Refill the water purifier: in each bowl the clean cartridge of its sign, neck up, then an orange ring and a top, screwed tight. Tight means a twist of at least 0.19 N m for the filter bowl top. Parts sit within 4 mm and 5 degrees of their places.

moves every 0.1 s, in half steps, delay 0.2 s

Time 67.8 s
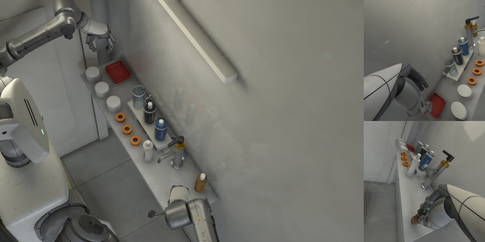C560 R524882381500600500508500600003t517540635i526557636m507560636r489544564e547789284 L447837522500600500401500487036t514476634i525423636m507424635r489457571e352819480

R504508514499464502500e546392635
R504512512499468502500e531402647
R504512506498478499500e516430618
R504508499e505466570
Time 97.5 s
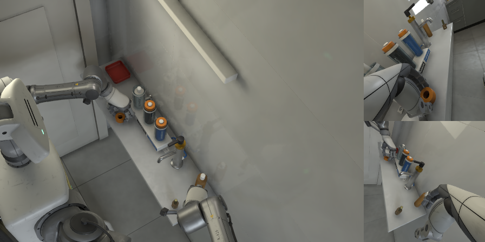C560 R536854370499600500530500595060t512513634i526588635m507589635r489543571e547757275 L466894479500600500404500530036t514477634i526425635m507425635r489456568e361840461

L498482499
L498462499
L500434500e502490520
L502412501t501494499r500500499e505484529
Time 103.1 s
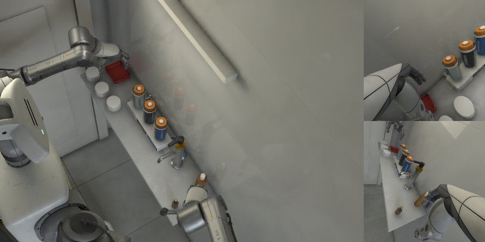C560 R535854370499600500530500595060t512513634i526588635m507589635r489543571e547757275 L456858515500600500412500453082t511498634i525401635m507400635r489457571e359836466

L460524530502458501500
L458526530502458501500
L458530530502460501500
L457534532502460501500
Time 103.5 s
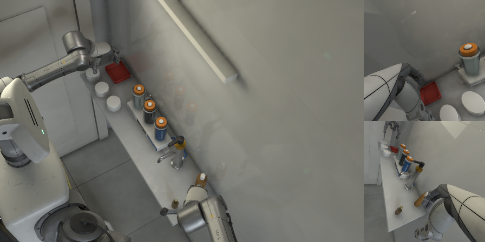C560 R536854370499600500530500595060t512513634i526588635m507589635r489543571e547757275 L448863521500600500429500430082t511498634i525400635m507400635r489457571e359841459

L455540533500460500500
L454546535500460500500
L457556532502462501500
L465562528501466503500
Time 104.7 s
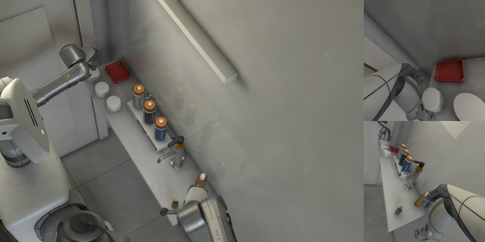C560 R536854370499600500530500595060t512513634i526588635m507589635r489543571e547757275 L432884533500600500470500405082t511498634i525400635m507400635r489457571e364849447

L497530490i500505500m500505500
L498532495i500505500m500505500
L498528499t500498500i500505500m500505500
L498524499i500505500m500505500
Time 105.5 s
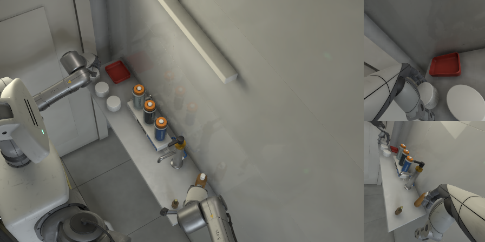C560 R536854370499600500530500595060t512513634i526588635m507589635r489543571e547757275 L432893532500600500470500405066t511495634i525413635m507413636r489457571e365850443

Lt500498500i500505500m500505500
Lt500497500i500505500m500505500
Li500505500m500506500
Lt501497500i500505500m500506500
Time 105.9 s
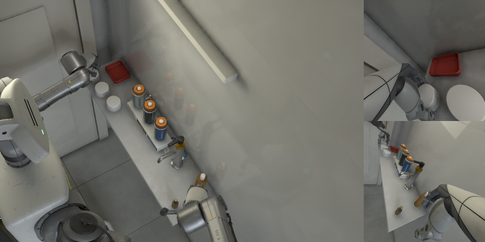C560 R536854370499600500530500595060t512513634i526588635m507589635r489543571e547757275 L432893532500600500470500405057t512492634i525419635m507419636r489457571e365850443

Lt500500499i500501500m500501500
Lt500493500i500502500m500502499r500500499
L500496500t501487500i500504499m500504498r500500497
L501480498t501484500i499506499m500506498
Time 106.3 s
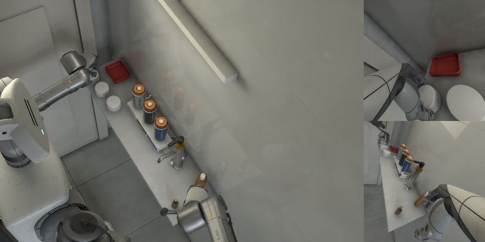C560 R536854370499600500530500595060t512513634i526588635m507589635r489543571e547757275 L432893532500600500470500405055t512493634i525422636m507422636r490457571e365850443

L506460494t500486499r500500497
L519436483500504500500t501484499i499509499m500509498r500500497
L533420471500508500500t501484499r500500497
L547412461498512499500t501485499i499509498r500500497
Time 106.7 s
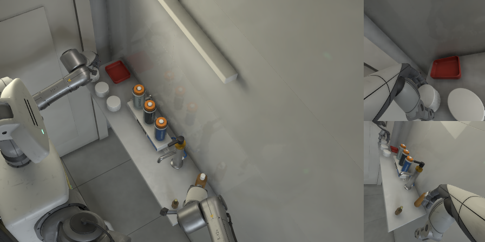C560 R536854370499600500530500595060t512513634i526588635m507589635r489543571e547757275 L434886531500600501469501405052t512490634i525422636m507422635r490457567e365850444

L558414455498514499500t501484499r500499497
L567418449499516502500t501484499i499508498r500499497
L570424446499518502500t501484499
L573426443500520500500t501484499r500499498
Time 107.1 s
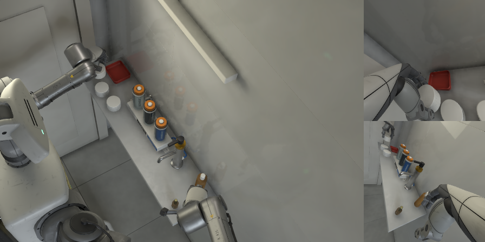C560 R536854370499600500530500595060t512513634i526588635m507589635r489543571e547757275 L445869522500600501460501408052t512491634i525423636m507422636r489456563e369849449

L574432441498520499500t501484499e553496536
L577440438498518499500t501484499r499498499e563496533
L582446435498516499500t501484499e571496527
L584454434498516499500t501484499e578498519
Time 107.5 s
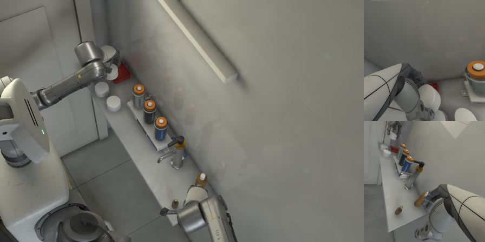C560 R536854370499600500530500595060t512513634i526588635m507589635r489543571e547757275 L460855511500600501449501414052t512491634i526423636m507422636r489454561e379849455

L585464432498516499500t501484499
L579476439500512500500t501484499
L568484445500508500500t501484499
L547498461t501484499
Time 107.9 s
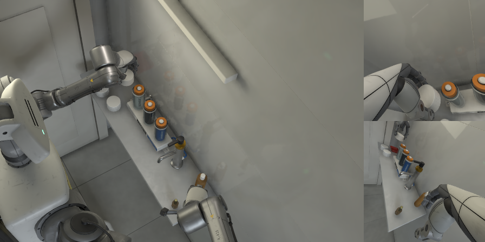C560 R536854370499600500530500595060t512513634i526588635m507589635r489543571e547757275 L478848498500600501440500420052t512491634i526423636m507422636r489453560e395849457

L528506476498502499500t501484499
L510508489t501484499
Lt501484499
Lt501484499
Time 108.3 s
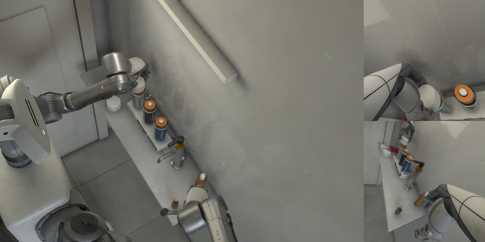C560 R536854370499600500530500595060t512513634i526588635m507589635r489543571e547757275 L486848492499600500439500421052t512491634i526423636m507422636r489453560e401849456

L497498501t501484499
Lt501484499
Lt501484499
L497498501t501484499
Lt501484499
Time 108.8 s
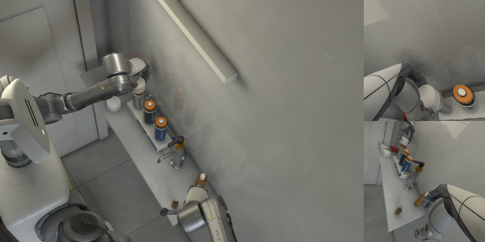C560 R536854370499600500530500595060t512513634i526588635m507589635r489543571e547757275 L486848492500600500439500421052t512491634i526423636m507422636r489453560e401849456

Lt501484499
Lt501484499
Lt501484499
Lt501484499
L499504502t501484499
L501512504t501484499
L502520507t501484499
L502524505t501484499
L501522503t501484499
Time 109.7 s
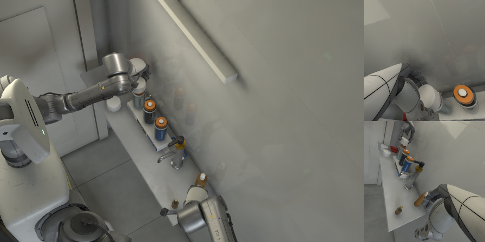C560 R536854370499600500530500595060t512513634i526588635m507589635r489543571e547757275 L486850493500600500439500421052t512491634i526423636m507422636r489453560e400850456

L499518502t501484499
L497514501t501484499
L497512501t501484499
L498508499501510498500t501484499
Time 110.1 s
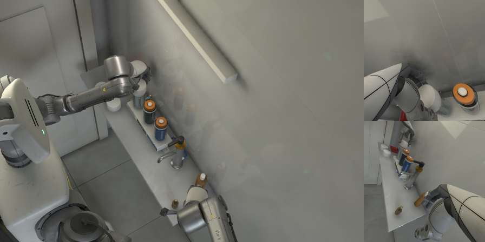C560 R536854370499600500530500595060t512513634i526588635m507589635r489543571e547757275 L487855494500600500439500421052t512491634i526423636m507422636r489453560e399850454

L498504499501524498500
L499500497500536500500
L499500497500540500500
L499500497498540499500
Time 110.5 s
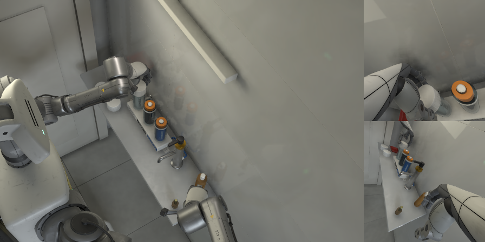C560 R536854370499600500530500595060t512513634i526588635m507589635r489543571e547757275 L487856493500600501431501428052t512491634i525423635m507423636r489453560e395849456

L499500497498540499500
L499500497500542500500
L499500497500542500500
L499500497498540499500
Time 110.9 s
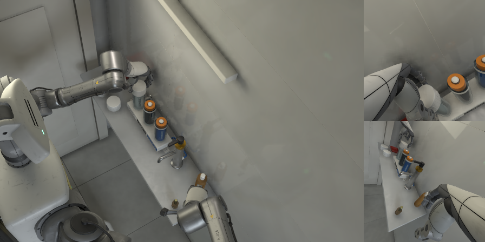C560 R536854370499600500530500595060t512513634i526588635m507589635r489543571e547757275 L487856493500600500413500450052t512491634i525423635m507423636r489453560e389846463

L499500497498540499500
L496500499500532500500
hold
L498500499t502483499
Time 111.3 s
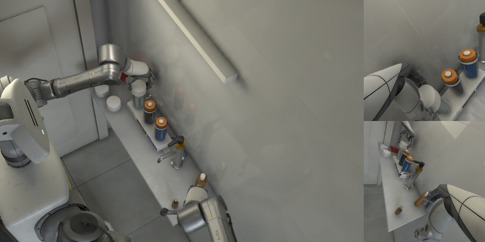C560 R536854370499600500530500595060t512513634i526588635m507589635r489543571e547757275 L487856492500600500403500477052t512491634i525423635m507423635r489453560e385841469

hold
hold
L496500501498502499500t501492500i500504499m500504499
Lt500501500i500501500m500501500
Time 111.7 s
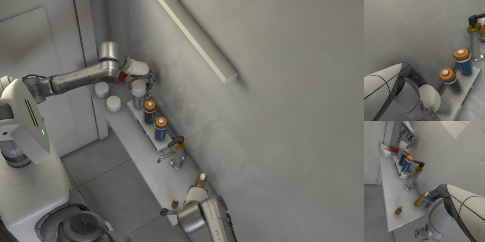C560 R536854370499600500530500595060t512513634i526588635m507589635r489543571e547757275 L487856492500600501402500480052t512491634i526423635m507423635r489453560e385841469

L494500500500502500500i500499500m500499500
L490498499t500501500
L488498498t500501500i500499500m500499500
L488494498
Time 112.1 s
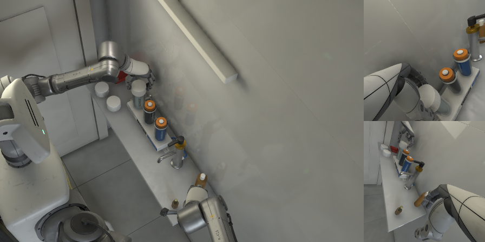C560 R536854370499600500530500595060t512513634i526588635m507589635r489543571e547757275 L487856492500600500402500482056t511493634i526420636m507420636r489453560e384841470

L490480499506494502500t499504500i499497500m500497500
L492464497513488505500t499505500i499491500m500491499r500502505
L493454495521482505500t500503500i499489499m500489498r501503507
L490456492525478507500t500499500i499491499m500490498r501503507
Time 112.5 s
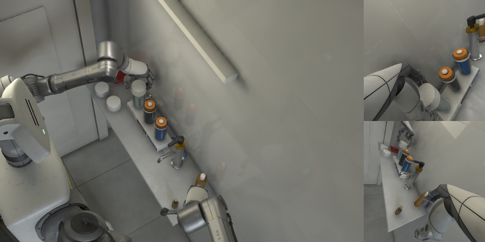C560 R536854370499600500530500595060t512513634i526588635m507589635r489543571e547757275 L485853492498600504402499478067t511496634i526413636m507413636r489454562e384841470

L482472492526476509500i500497500m500497500r500501505
L475486491526476509500t501497500i501501501m500502501r500500504
L477508492523480508500t501497500i501502500
L484522492517486506500t501497500i500502500
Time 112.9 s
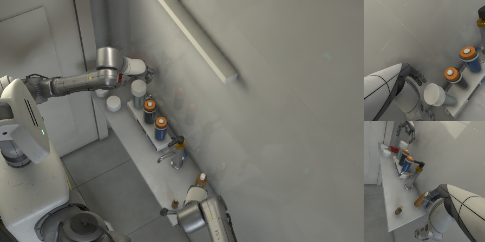C560 R536854370499600500530500595060t512513634i526588635m507589635r489543571e547757275 L482847492491597521407499462073t511495634i525406636m507406635r489457570e387841470

L496522488509492503500t501497500
L502510482504496501500
L501504473
L495504466i502500500
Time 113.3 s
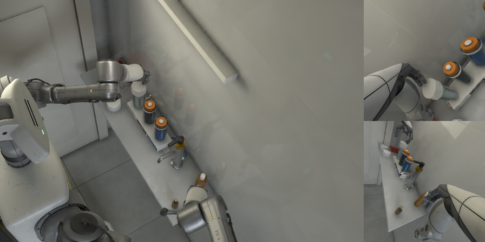C560 R535854370500600500530500595060t512513634i526588635m507589635r489543571e547757275 L480850490487595528411501455068t512492634i524407635m507407636r489457571e387843467

L482504466
L471504473
L463504485i502503500
L459504496
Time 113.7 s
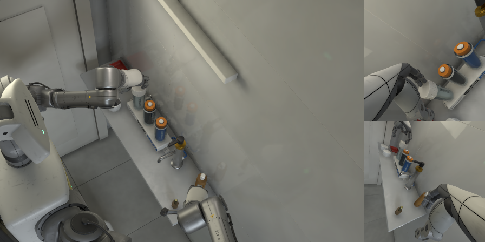C560 R536854370499600500530500595060t512513634i526588635m507589635r489543571e547757275 L478850484487595529411501455069t512491634i525404635m507407636r489457571e386845464

L460504511i501505500
L464504524499498504500i500506500
L475504534
L487506538i499505501
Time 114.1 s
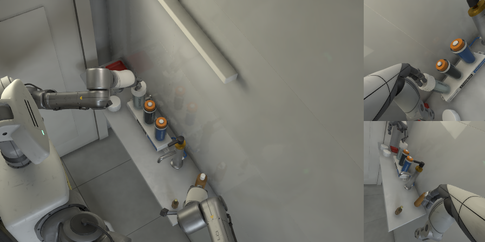C560 R536854370499600500530500595060t512513634i526588635m507589635r489543571e547757275 L471850485487595528411501455068t512491634i527406635m507407636r489457571e379844463

L499506540e495486520
L510506537i499501501e507486522
L521506531499498502500i500499500
L530506523i500497500
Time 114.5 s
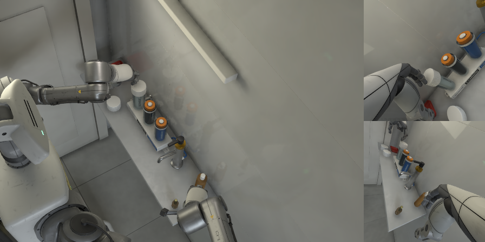C560 R536854370499600500530500595060t512513634i526588635m507589635r489543571e547757275 L471850492487595528411501455065t512491634i526412636m507407636r489457571e377842466

L535506508i500495500
L535506495i501493500
L532504481i501492500
L527504471i502492500
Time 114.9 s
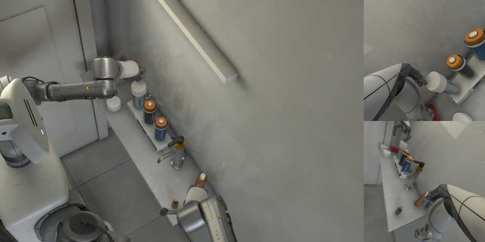C560 R536854370499600500530500595060t512513634i526588635m507589635r489543571e548757275 L477850494486595528411501454065t512491634i524412635m507407636r489457571e384842468

L514504465i502493500
L503504461498500499500
L490504461i503496501
L480502466i502500501
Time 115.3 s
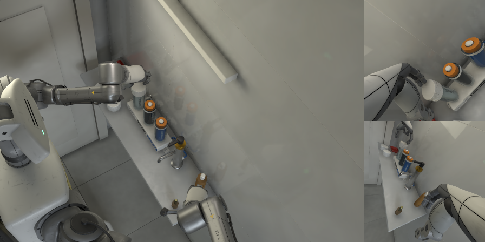C560 R536854370499600500530500595060t512513634i526588635m507589635r489543571e547757275 L481851488486595528411501454070t512491634i526403635m507407636r489457571e389844466

L468500476499500502500i501502500
L460500486i500505500
L460502501i499508500
L460504511499498502500i498510501
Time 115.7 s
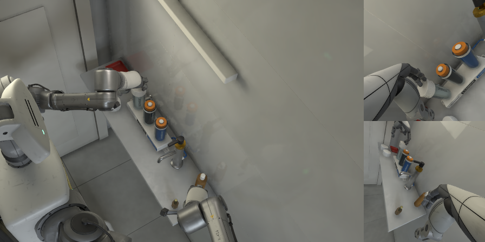C560 R536854370499600500530500595060t512513634i526588635m507589635r489543571e547757275 L476850483487595528412501453072t512491634i528399635m507407636r489457571e385845463

L464506525i497510500
L474506533i498509500
L485506542i499507500
L496504541i499505500
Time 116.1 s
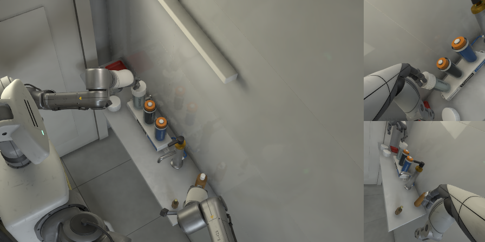C560 R536854370499600500530500595060t512513634i526588635m507589635r489543571e547757275 L470850486487595528412502453068t512491634i526407635m507407636r489457571e378844463

L510504537
L520504533499498502500
L528504523i500498501
L534504512i501494501
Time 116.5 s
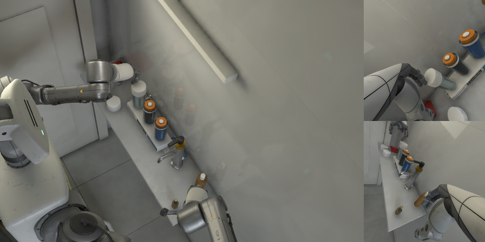C560 R536854370499600500530500595060t512513634i526588635m507589635r489543571e547757275 L472850493486595527412501453064t512491634i525415635m507407636r489457571e379842466

L537504496i501492501
L536504483i502490501
L527504471499498502500i502491501
L516504465i503492500
